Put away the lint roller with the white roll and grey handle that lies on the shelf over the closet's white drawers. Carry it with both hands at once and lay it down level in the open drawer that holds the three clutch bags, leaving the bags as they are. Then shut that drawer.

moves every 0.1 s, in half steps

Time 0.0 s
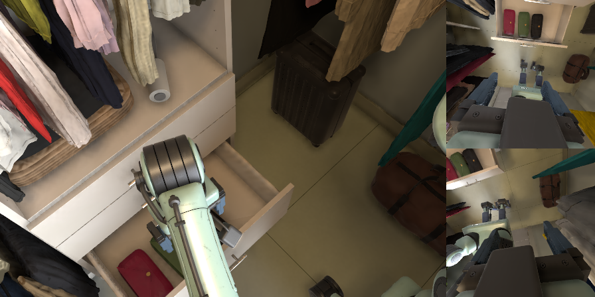C562 R604662350500600500579500562094e619633283 L480672305500600500579500562094e507641240

hold
R494504503500502502500 L496504506502500502500
R483512509498506504494 L489512517506502502500
R462526519495514510500 L477526536511504507500
R441542529493522515494 L463542557519508510497
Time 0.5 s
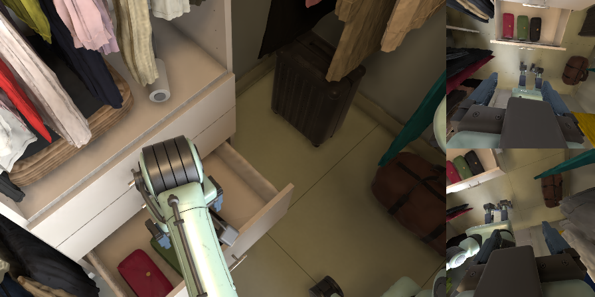C562 R601664352497600499581503559082e619633284 L478675308498600503579500561091e507641241

R416556545492530521500 L449558580527510512500
R397568558492538525494 L437572601535512517500
R384574569492542529500 L430578617541514517500
R379576576491546531494 L427580626545516520496
R379572584493546534500 L429576631547516520500
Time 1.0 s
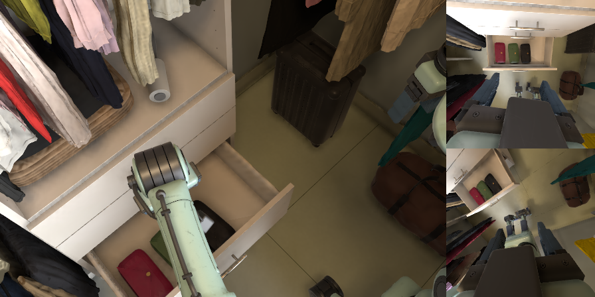C562 R581677364479598496591521536070e618634295 L466688328489596527585495553087e504643244

R380570590495544534495 L433572635549516520500
R384566599499544534500 L434568639551518520500
R387562605501544532494 L438564643555518519496
R391558611503544532500 L444556646557518517500
R394556616505544533495 L452546647557518517500
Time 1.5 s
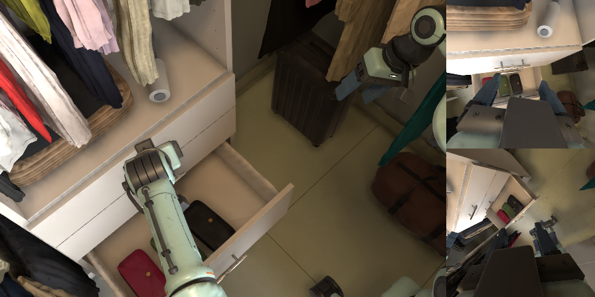C562 R559690383459591504591540508054e618639312 L455701355484579559591489540083e498649252

R396552618507544533500 L466532646553516514500
R398548616507544533500 L482518645549516512500
R395540604509544533500 L498504644543514510500
R391532585513546533500 L512490641539512509500
R389526561515546531500 L519486636534510507500
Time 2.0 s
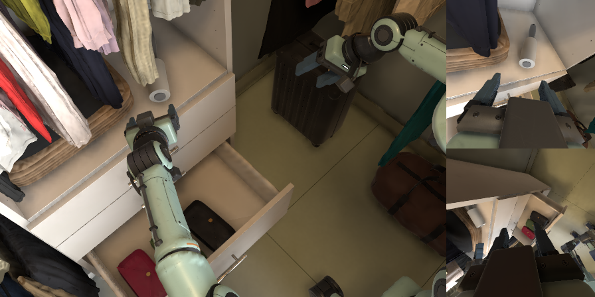C562 R539699403445580523579559485054e616647329 L452704383486557581595486527083e490662265

R390522539516542527497 L522490628528508504500
R404524526512534523500 L515500612522506504500
R420528520509522517500 L506512593
R442528517507514511500 L500518568510502501500
R463528515 L496520546
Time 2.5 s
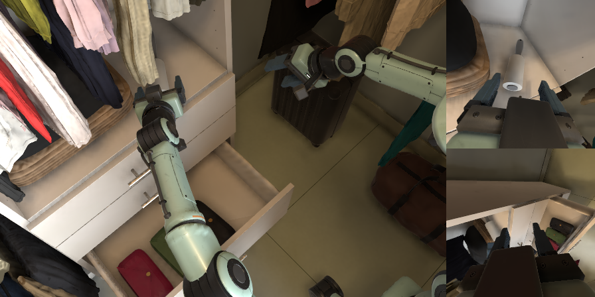C562 R523704408441571539567570475051e610650333 L454705402488547587597485522083e491677281

R479520510e491514517 L498516526
hold
hold
L500500502
hold
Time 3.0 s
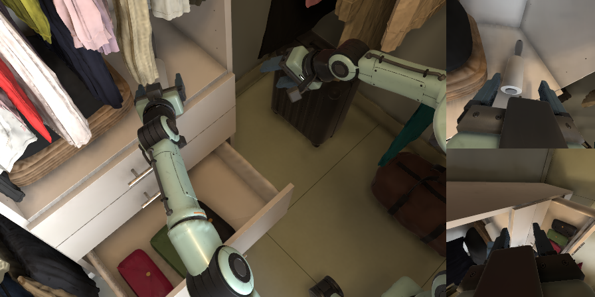C562 R521706409441570540567570475051e609652335 L454706404488546588597485521083e492681284

hold
hold
L498506504498500500497
L493514507
L489526513498502500497
L486534519498502500497
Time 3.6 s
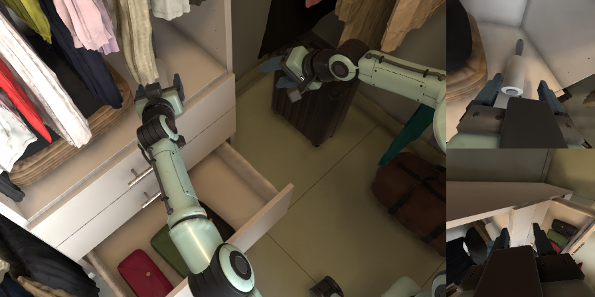C562 R521706409441570540567570475051e609652335 L454707405488547588597485521079e492684286

L487538517498502500497
L489536515498502500497
L493534509498500498497
L496532506496500498497
L498528504496500498497
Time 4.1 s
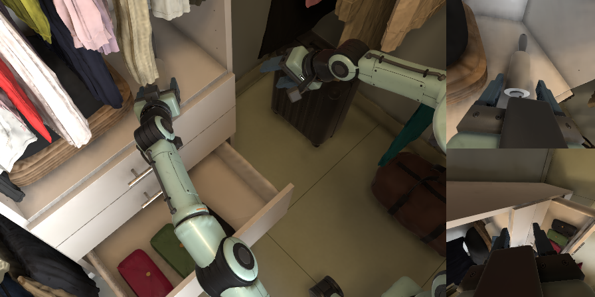C562 R521706409441570540567570475051e609652335 L451715408489548587597485520071e494694292

L498522502
hold
L500506500
hold
L500502500500500500497
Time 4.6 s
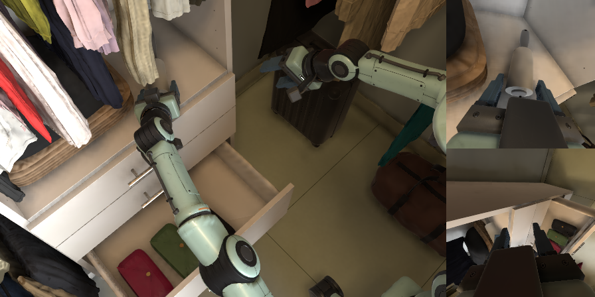C562 R521706409441570540567570475051e609652335 L451718408490549586597484520070e495697294

hold
L500500500500500500497
L500500500
L500500500500500500497
hold
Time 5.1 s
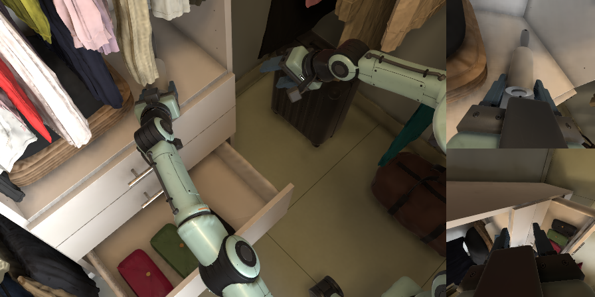C562 R521706409441570540567570475051e609652335 L451718408490549586597484520061e495697294

L500500500500500500497
hold
L500500500500500500497
hold
L500500500500500500497
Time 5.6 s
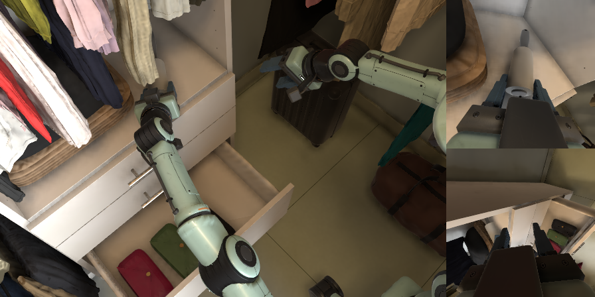C562 R521706409441570540567570475051e609652335 L451718408490549586597484520055e495697294

hold
L500500500500500500497
hold
L500500500500500500497
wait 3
R486502501 L505500492500504500500
R470504502 L509500483500512500500
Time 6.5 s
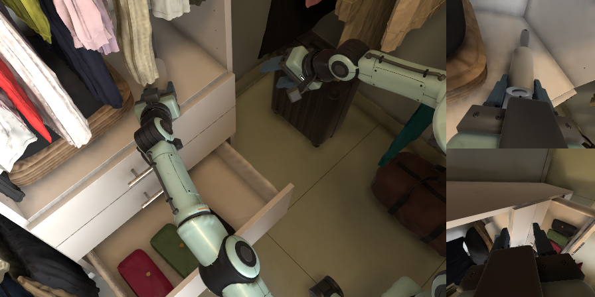C562 R521706409441570540567570475051e609652335 L451718408490549586597484520053e495697293

R440508503 L521502468500522500500
R415510505 L530502452500532500500
R393514505 L543502443500540500500
R383514504 L547502438500544500500
R377514504 L551502438500546500500
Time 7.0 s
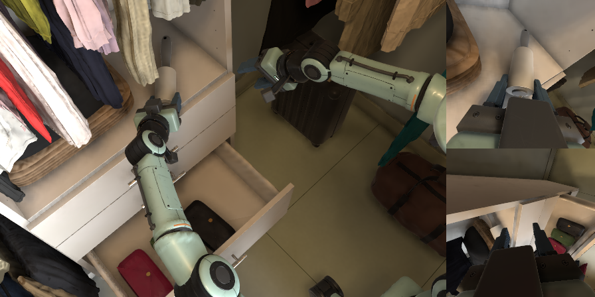C562 R505708410441570540567570475051e598658341 L457718400507549587599485501053e485688281

R375516504502502500500 L547500442500548500500
R377516504 L540500453500546500500
R385514505 L529500468500544500500
R405512504 L513500483500536500500
R432508502 L505500492500526500500
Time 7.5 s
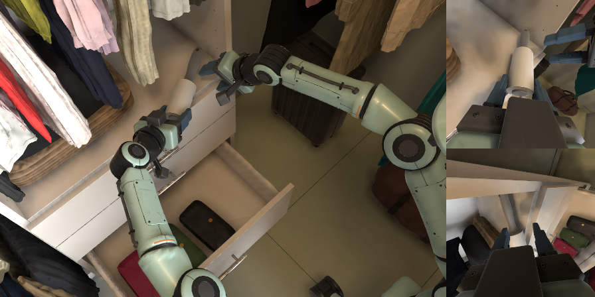C562 R482711411442570541567570475051e577671343 L464718391532549581595485472053e481691278

R460506501 L502500498500516500500
R480502500
hold
R498500500500500502500 L500500500
hold
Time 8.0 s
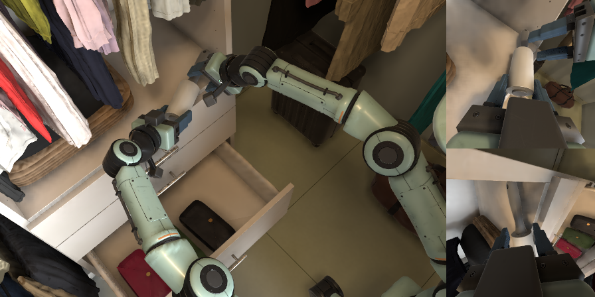C562 R477712411442570541567570475051e571675343 L464718391538549578592485465053e484695283

L498500500500500500497
hold
hold
hold
hold
R496506504500500500496
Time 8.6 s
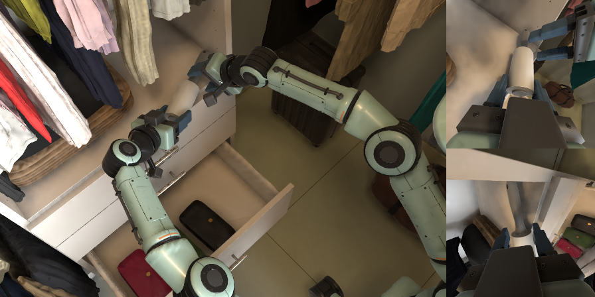C562 R477712411441570541566571475051e572674343 L464718391538549578592485465053e484696283

R489512509
R481522512500500500497
R477526516
R475528516500500500497
R479526514
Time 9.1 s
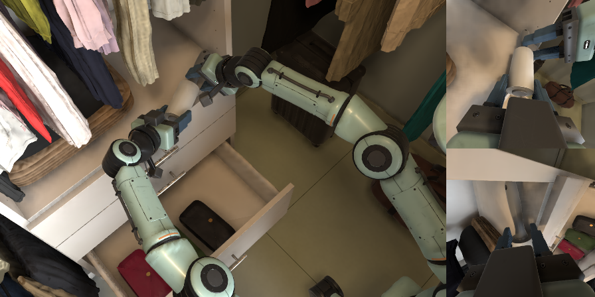C562 R474715414441570541566571475041e567680343 L464718391538549578592485465053e484696283

R483520511
R487516509
hold
R494508505500500500497
hold
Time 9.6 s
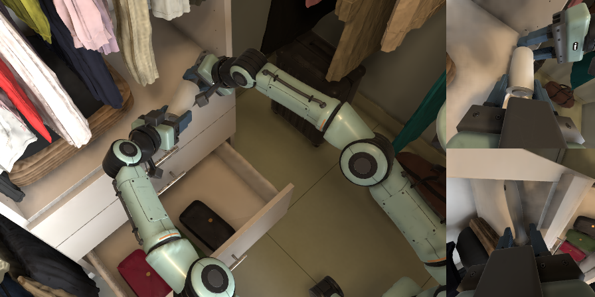C562 R472717415441570540566570475039e562686342 L464718391538549578592485465053e484696283

R496508504502500500497
hold
R496506502502500500497
hold
R498504502500500500497
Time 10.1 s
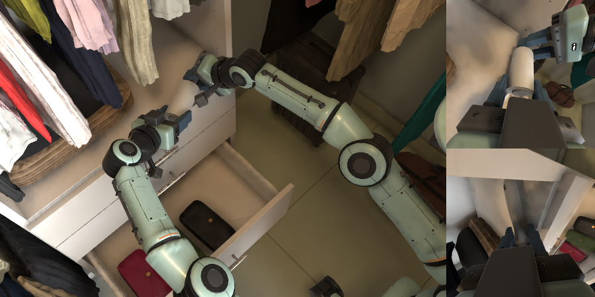C562 R472718415441570541567570475033e562686342 L464718391538549578592485465053e484696283

hold
R500504502500500500497
hold
R500506500500500500497
hold
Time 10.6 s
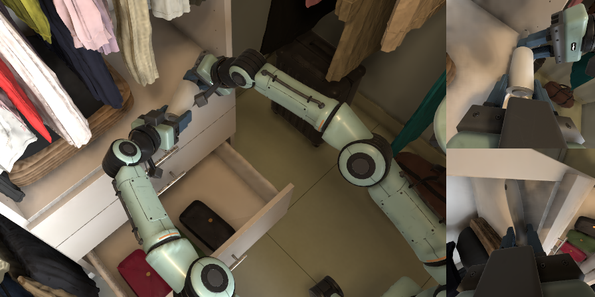C562 R471717415441569541566571475028e562686342 L464718391538549578592485465053e484696283

R500506500500500498497
R500506500500500498497
hold
hold
R502502498 L502496498498498500500
R504498494500498498497 L504492494496498502500
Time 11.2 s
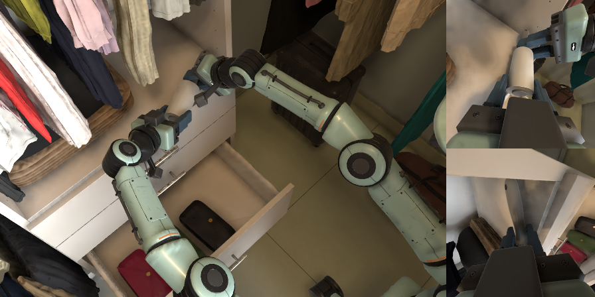C562 R471717415441569541566571475027e562686342 L464718391538549578592484465053e484696283

R511492485500494498500 L515486485492494501500
R518488473500490500500 L526482472488492503500
R530486456500482500500 L544484453481486506500
R537490441500476500500 L559490437475482508500
R546494428502472498500e598426510 L572498424467478509500
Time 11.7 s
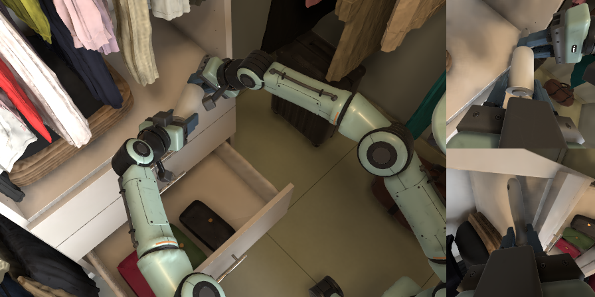C562 R475716410438570537568571480027e572677344 L470715385531557576595484473053e481681272

R549500418502468498500 L579506416463476507500
R549506418502468498500 L581512414459476505500
R547514420500466500500 L579520418458474501500
R540528425498466500500 L572534426458476499500
R534544433498464498497 L568548435456476494497
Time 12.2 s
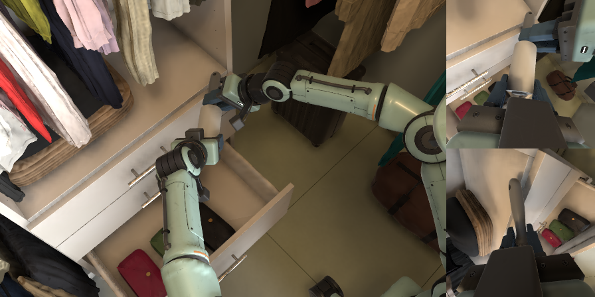C562 R485718395433570524572570495027e589666345 L484717369516576563599484494053e491658260

R527556440498464496497 L561562445456478492497
R523566446498464494497 L556568450457478488497
R520568449498466494497 L554570456459478487500
R520566453498468494500 L551570460461480487497
R517554461498474494497 L543560469469484489500
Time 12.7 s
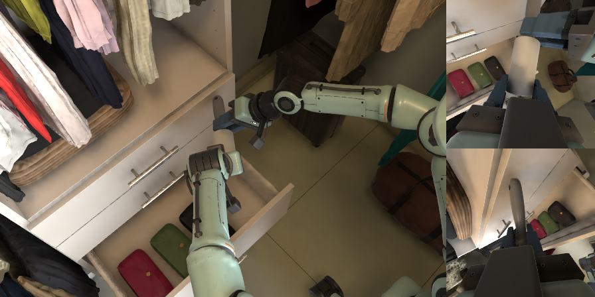C562 R489728386432573510574567510027e595669349 L494728360512589545597480513052e497654263

R512540471498480496500 L532544479477490492500
R508524481 L519528488484494495500
R503512488
R500506494498498500497 L506508500496500498500
hold
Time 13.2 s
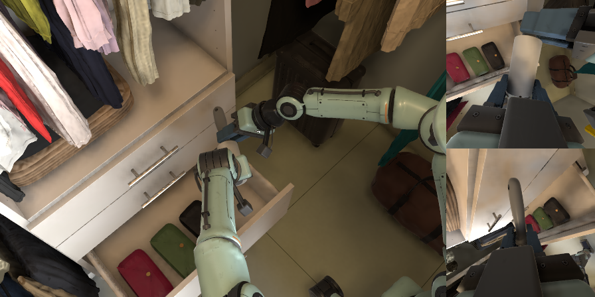C562 R491735381433574503573566518026e597672351 L498735355514593534595478523052e498655265

R498500498498500500497 L502502504500502500497
hold
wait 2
R498502500 L504504504
R500508498e496510498 L504512504500502500497e498516504
R500520498e495518494 L504524504e500526504
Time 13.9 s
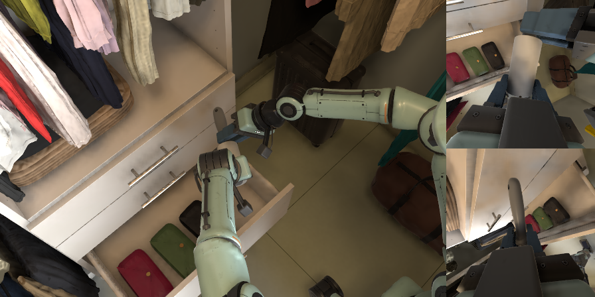C562 R491735381433574502573566518026e597672351 L498735355514593534595478523052e498655265

R500534498e491530489 L504538504e502542504
R498546498498500500500e489540489 L502548502e504552504
R498558498e489548489 L502560504e503560506
R498570500e487556493 L502572504e501566508
R498568500e489556493 L502570506e501566508
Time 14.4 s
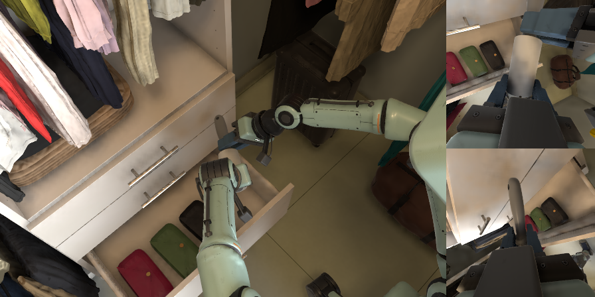C562 R492746381433574502574565518026e595679349 L499746355514593534595477522052e498665265

R498568500e490558495 L502570506e501566508
R498562500e492556495 L502564504e501564508
R498562500e492556495 L502564504e502564506
R496560500e492558495 L502562506e502564506
R496560500e492558497 L502564506e500566506
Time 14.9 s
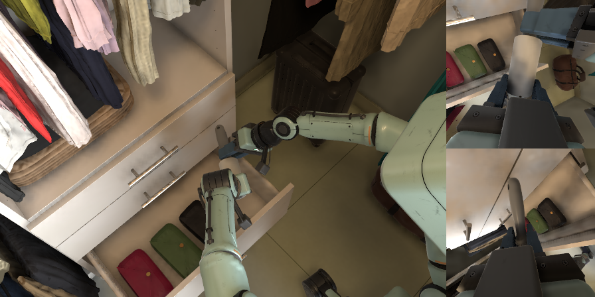C562 R491758381433574502573565518026e594690348 L499758355514593533595477522052e498677266

R498558500e494558498 L502560506e500564506
R498558500e494556498 L502560506e500564506
R498558500e494556498 L502560504e500564506
R498560500e492556497 L502562504e498564506
R498558500e494556500 L502560504e498564506
